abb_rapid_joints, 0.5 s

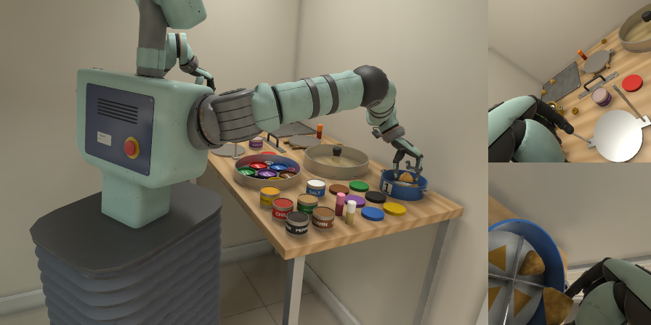R joints 102 68 -118 69 111 -100 118, 544 -518 66, -38 -12 -92, 30 -95 0, 22, tips 12 14 104, 13 62 105, 6 36 57. L joints 67 50 -20 134 127 -154 127, 432 151 217, 0 -1 -100, -99 17 0, 28, tips 13 -12 104, 13 -67 106, 6 -37 62. Torso joints 206. Base. Camera -535 -673 503, 77 52 -38, 57 -82 3
T_ROB_R: MoveAbsJ [102.0,67.7,-117.5,68.7,110.6,-100.1,118.3], vmax, fine, tool0;
T_ROB_R: g_MoveTo 22.3;
T_ROB_R: Set_thumb [12.3,14.3,104.5];
T_ROB_R: Set_index [12.5,61.9,105.2];
T_ROB_R: Set_middle [5.6,36.5,57.4];
T_ROB_L: MoveAbsJ [66.9,50.2,-20.3,134.4,127.4,-153.8,126.7], vmax, fine, tool0;
T_ROB_L: g_MoveTo 27.5;
T_ROB_L: Set_thumb [12.5,-11.7,104.4];
T_ROB_L: Set_index [12.8,-67.1,105.6];
T_ROB_L: Set_middle [5.6,-36.5,62.5];
Set_torso [206.2];
Set_base [0.0,0.0,0.0];

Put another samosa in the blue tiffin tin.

T_ROB_R: MoveAbsJ [96.7,64.7,-117.1,66.5,107.7,-95.5,118.7], vmax, fine, tool0;
T_ROB_R: g_MoveTo 6.8;
T_ROB_R: Set_thumb [12.7,18.8,104.3];
T_ROB_R: Set_index [13.2,57.9,105.1];
T_ROB_R: Set_middle [5.6,36.4,57.1];
T_ROB_L: MoveAbsJ [66.9,50.2,-20.3,134.5,127.5,-153.7,126.8], vmax, fine, tool0;
T_ROB_L: g_MoveTo 28.0;
T_ROB_L: Set_thumb [12.7,-11.7,104.4];
T_ROB_L: Set_index [12.8,-67.0,105.6];
T_ROB_L: Set_middle [5.6,-36.5,62.6];
